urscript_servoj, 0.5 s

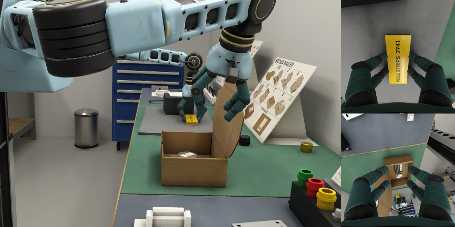R joints 77 69 -65 100 -70 97 45, 444 -275 212, -10 37 -92, -97 16 17, 39, tips 18 -28 131, 19 28 131, -19 28 131, -19 -27 132. L joints 62 56 -68 73 -104 84 7, 532 399 26, 0 0 -100, 99 -13 0, 39, tips 19 27 131, 19 -28 131, -19 -27 131, -19 28 131. Torso joints 734. Base. Camera 255 -976 357, 14 97 -22, 99 -13 4
servoj([1.3513, 1.1959, -1.1362, 1.7463, -1.2253, 1.6938, 0.7904]) # right
rq_move(165) # right
set_thumb([0.018, -0.028, 0.131]) # right
set_index([0.019, 0.028, 0.131]) # right
set_middle([-0.019, 0.028, 0.131]) # right
set_ring([-0.019, -0.027, 0.132]) # right
servoj([1.0796, 0.9762, -1.1836, 1.2680, -1.8172, 1.4579, 0.1255]) # left
rq_move(166) # left
set_thumb([0.019, 0.027, 0.131]) # left
set_index([0.019, -0.028, 0.131]) # left
set_middle([-0.019, -0.027, 0.131]) # left
set_ring([-0.019, 0.028, 0.131]) # left
set_torso([0.734])
set_base([0.000, 0.000, 0.0000])

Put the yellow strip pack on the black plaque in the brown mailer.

rq_move(166) # right
set_ring([-0.019, -0.027, 0.131]) # right
servoj([1.1315, 1.0018, -1.1624, 1.3120, -1.8013, 1.5352, 0.1391]) # left
rq_move(201) # left
set_thumb([0.019, 0.015, 0.128]) # left
set_index([0.019, -0.008, 0.125]) # left
set_middle([-0.019, -0.008, 0.125]) # left
set_ring([-0.019, 0.009, 0.125]) # left
set_base([0.000, 0.000, -0.0002])
